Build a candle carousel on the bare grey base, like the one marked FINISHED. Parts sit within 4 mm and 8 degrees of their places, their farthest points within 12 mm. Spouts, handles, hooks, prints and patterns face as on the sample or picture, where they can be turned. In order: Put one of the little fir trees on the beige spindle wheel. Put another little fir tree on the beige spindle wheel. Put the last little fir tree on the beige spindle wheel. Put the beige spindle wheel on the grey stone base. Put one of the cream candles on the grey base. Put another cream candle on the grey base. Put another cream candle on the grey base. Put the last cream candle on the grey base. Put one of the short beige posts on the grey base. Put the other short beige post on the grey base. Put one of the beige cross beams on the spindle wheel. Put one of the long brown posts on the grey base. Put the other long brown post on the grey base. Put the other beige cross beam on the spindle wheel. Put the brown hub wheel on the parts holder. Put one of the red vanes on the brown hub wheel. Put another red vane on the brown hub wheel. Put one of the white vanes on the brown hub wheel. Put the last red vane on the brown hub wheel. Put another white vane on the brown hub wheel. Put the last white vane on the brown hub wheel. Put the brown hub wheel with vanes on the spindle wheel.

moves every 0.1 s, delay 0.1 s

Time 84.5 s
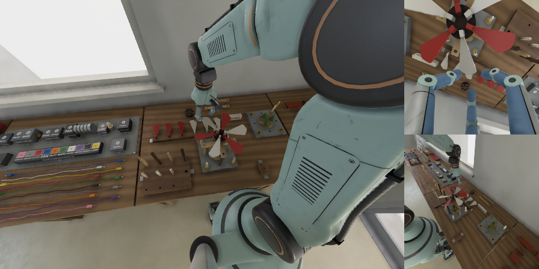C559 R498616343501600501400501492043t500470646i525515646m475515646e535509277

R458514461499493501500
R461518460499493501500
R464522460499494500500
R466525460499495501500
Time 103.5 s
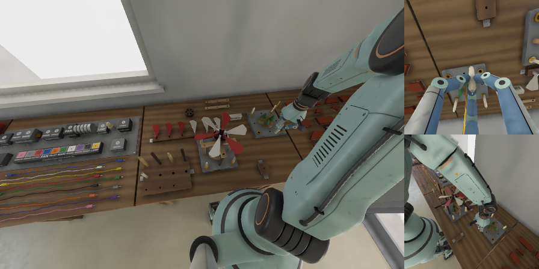C559 R603644347499600500417499555006t500489645i510506645m491505645e572519294

R542530532500508499500
R541529531500507499500
R539528530501506499500
R530523524501504499500
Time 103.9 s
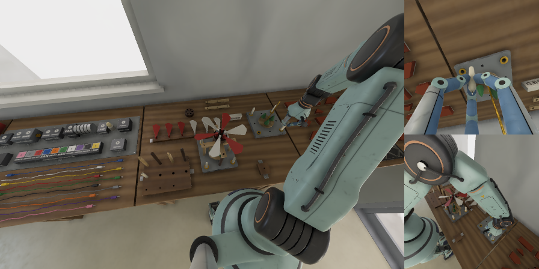C559 R621657360499600499423500564006t500489645i510506645m491505645e584534306

R521518518501503499500
R512514510
R505512504
hold
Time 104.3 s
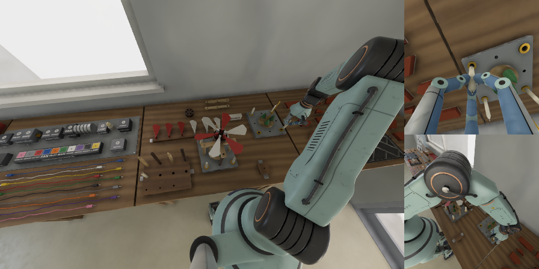C559 R627663364500600500425500566006t500489645i510506645m491505645e589542311

hold
hold
R499506500
R498511501501500501500
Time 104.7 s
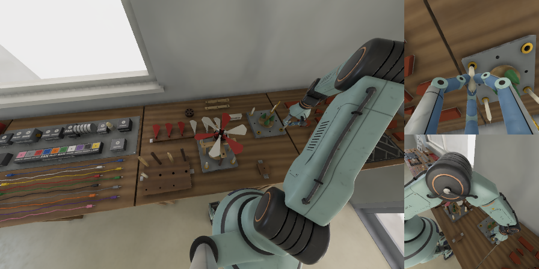C559 R627664365500600500425500566006t500489645i510506645m491505645e589542311

R499513501
R500513500
R500513500
R500516500
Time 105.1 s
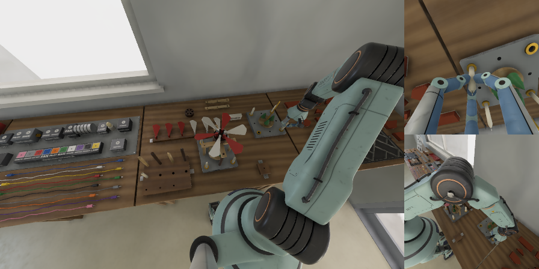C559 R626669365499600501425499566006t500489645i510506644m491505644e590545312

R500518500t501525483i470482475
R500517500
R499513500t500524484m529483475
Rt500525483i469482474m530482473
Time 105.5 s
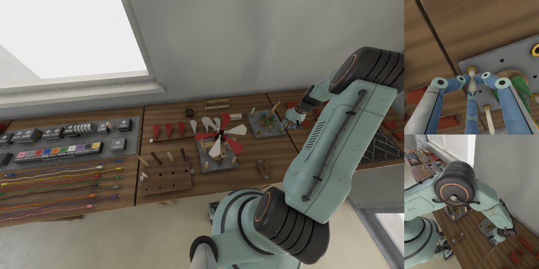C559 R627672365499600502425499566006t500490644i510507644m491506644e591547314

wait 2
R500507500t500514493i483490489m517490489
R499502500t500499500i499500500m501500500
R499502500t500498500i501501500m499501500
Rt500496500i503502500m497502500
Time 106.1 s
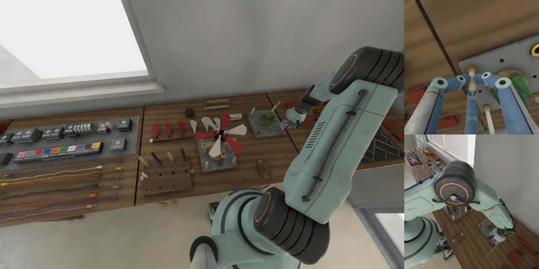C559 R626672365499600501425499566009t500488645i511507645m490506645e591547313

hold
R500501500i502501500
Rt500499500i501500500m498501500
Rt500497501i502501501m497502501
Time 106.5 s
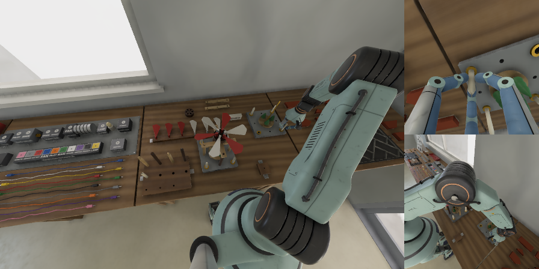C559 R626673365499600501425499566014t500485645i514509645m488507645e591547313

R500499500t500492501i507503501m492504501
R500493500t500487501i511506502m488507502
R500486500i510505501
R500475499t500493501i507504501m493504501
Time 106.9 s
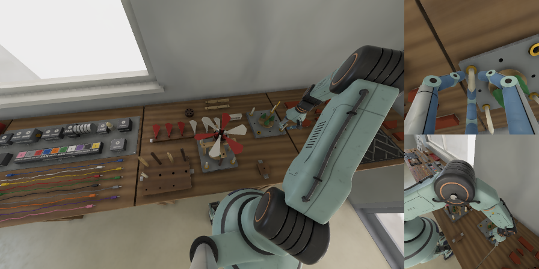C559 R626670365499600501425499566037t500473646i522513646m478513646e590545312

R497466498t500497500
R487461495500498500500
R476460491500496500500
R466461487499494500500
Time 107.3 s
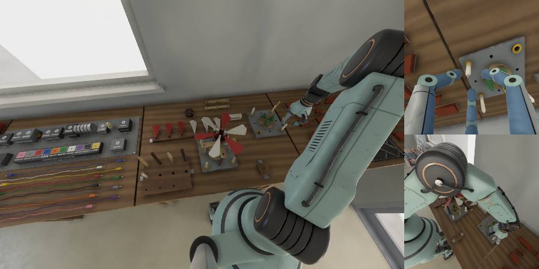C559 R621653363500600502423499564043t500470646i526515647m475515647e584534306

R459463484499493500500
R455466483499493500500
R453469482500492501500
R451471482500491501500
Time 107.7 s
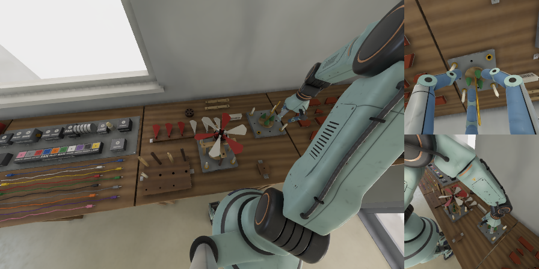C559 R605640357500600501417499556043t500470646i526515647m474515647e574523298

R450473483499490500500
R449475483499489500500
R448477482499488501500
R447478482499488501500
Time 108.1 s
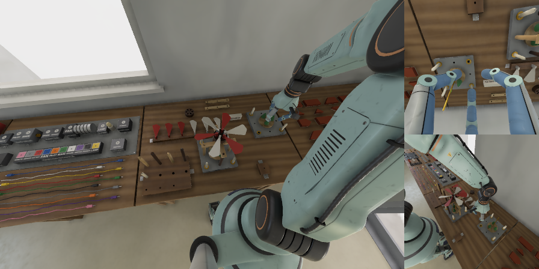C559 R583628349500600501410500543043t500470646i526515647m474515647e561512285

R447480482499487501500
R447483482500487501500
R446485482500487501500
R445487482499486501500
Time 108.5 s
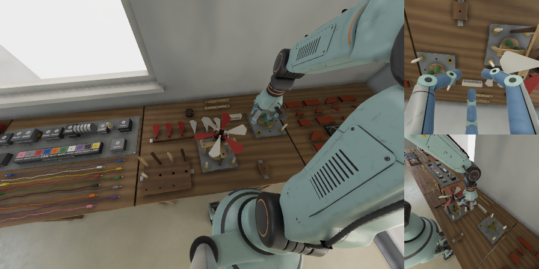C559 R557619341500600501403500523044t500470646i526515647m474515647e550505268

R444488482499485500500
R444491482500486500500
R444493482500486501500
R444496482499485501500
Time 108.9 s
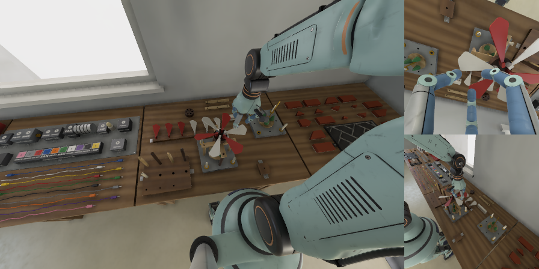C559 R533614333501600501400501502044t500470646i526515647m474515647e547503260

R444498482499485501500
R443501481499485501500
R443502481499486501500
R444505480499486501500
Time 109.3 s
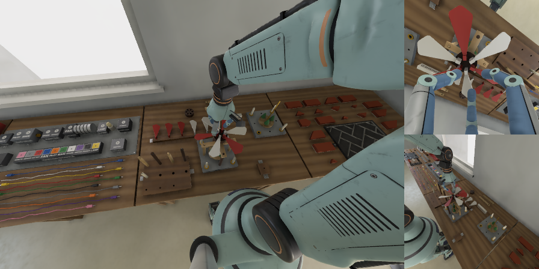C559 R509614324501600501402501480044t500470646i526515647m474515647e544503259

R444507480500486501500
R444510480500486501500
R443512480499486501500
R444514480499486501500
